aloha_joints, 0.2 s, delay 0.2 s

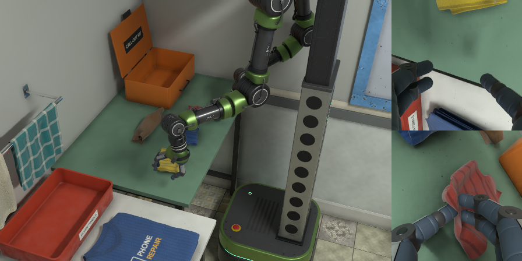R joints -43 -21 89 20 -42 47, 351 -7 31, 75 18 -64, 62 -52 59, 0, tips 0 -7 142, 12 9 145, -12 10 146. L joints 50 0 89 -10 -98 -50, 364 510 93, 46 0 -89, -89 0 -46, 59, tips 0 38 145, 12 -37 147, -12 -38 147. Torso joints 799. Base. Camera -241 1843 1401, 27 -75 -60, -94 -35 1
[0.869, -0.004, 1.562, -0.171, -1.703, -0.876, 0.47, 0.000, 0.038, 0.145, 0.012, -0.037, 0.147, -0.012, -0.038, 0.147, -0.751, -0.373, 1.559, 0.341, -0.737, 0.827, 0.00, 0.000, -0.007, 0.142, 0.012, 0.009, 0.145, -0.012, 0.010, 0.146, 0.799, 0.000, 0.000, 0.000]

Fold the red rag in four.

[0.870, -0.004, 1.562, -0.172, -1.703, -0.876, 0.47, 0.000, 0.039, 0.145, 0.012, -0.038, 0.147, -0.012, -0.038, 0.147, -0.751, -0.373, 1.559, 0.341, -0.737, 0.828, 0.15, 0.000, -0.018, 0.145, 0.012, 0.017, 0.147, -0.012, 0.017, 0.147, 0.799, 0.000, 0.000, 0.000]
